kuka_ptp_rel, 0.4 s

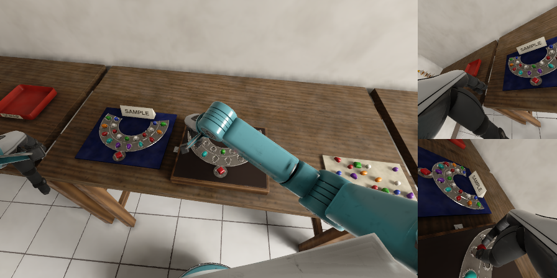R joints 34 13 -44 97 10 -77 32, 510 -55 69, 2 0 -100, 97 25 2, 3, tips 15 33 125, 16 59 125, 6 44 73. L joints 53 70 -57 138 38 -90 81, 412 302 199, 2 1 -100, -94 -34 -2, 96, tips 15 12 123, 21 -106 124, 4 -106 125. Torso joints 366. Base. Head -12 53. Camera 122 -16 593, 59 -13 -80, -21 -98 0

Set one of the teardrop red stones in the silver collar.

R: PTP_REL {A1 -0.63, A2 0.39, A3 -0.41, A4 -1.50, A5 0.61, A6 2.73, A7 -1.30}
R: GRIP(0.3)
